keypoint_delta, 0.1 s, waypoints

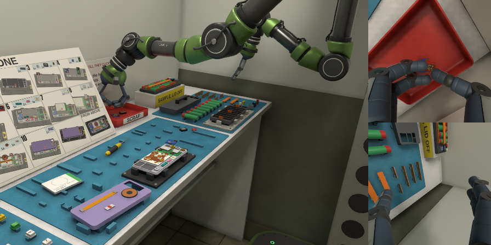R 196 247 1435, -65 64 40, -55 -76 33, 126, tips 0 -75 146, 12 74 147, -12 74 147. L -241 382 1149, -5 100 -2, -97 -5 -22, 2, tips 0 11 129, 12 -12 132, -12 -4 129. Base. Camera 425, 2 35 94, 100 -6 0

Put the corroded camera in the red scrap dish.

R500500499499500501499500501t500499500i500500500m500500500 L499526499505501502496500501t500495497i500507497m500500500 B500501500
